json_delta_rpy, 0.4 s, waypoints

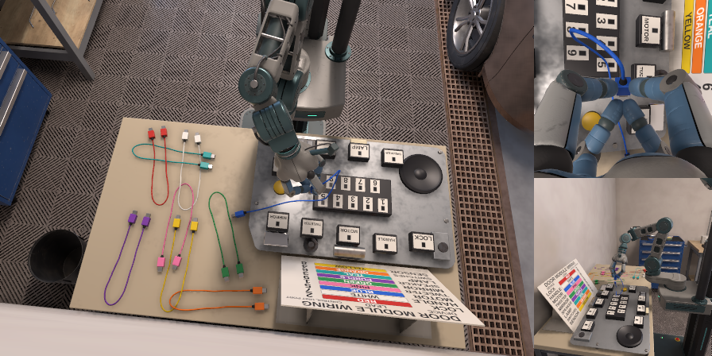R 475 88 173, 17 40 -90, 76 -63 -14, 12, tips 0 -21 156, 23 0 157, 0 9 150, -9 0 150. Base. Camera 830 6 1074, -38 -3 -93, -11 99 1

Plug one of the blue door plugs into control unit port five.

{"arm": {"position": {"x": -2.9, "y": 17.5, "z": -55.7}, "rotation": {"roll": 12.4, "pitch": 10.9, "yaw": 1.6}, "grip": 0.00, "thumb": {"thumb_x": 0.0, "thumb_y": 15.0, "thumb_z": -7.0}, "index": {"index_x": -27.9, "index_y": 1.0, "index_z": -16.9}, "middle": {"middle_x": 0.0, "middle_y": -11.4, "middle_z": -7.1}, "ring": {"ring_x": 11.4, "ring_y": 0.0, "ring_z": -7.1}}}
